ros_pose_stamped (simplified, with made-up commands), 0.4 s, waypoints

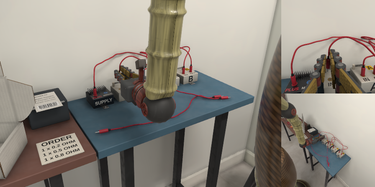R 680 27 862, 95 -30 -3, -30 -95 -1, 9. Camera 29 509 1179, 67 -59 -44, -66 -75 -1
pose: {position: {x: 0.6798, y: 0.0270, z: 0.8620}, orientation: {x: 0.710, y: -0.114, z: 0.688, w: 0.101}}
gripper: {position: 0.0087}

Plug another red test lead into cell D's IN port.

pose: {position: {x: 0.6789, y: 0.0228, z: 0.8453}, orientation: {x: 0.710, y: -0.111, z: 0.688, w: 0.104}}
gripper: {position: 0.0000}
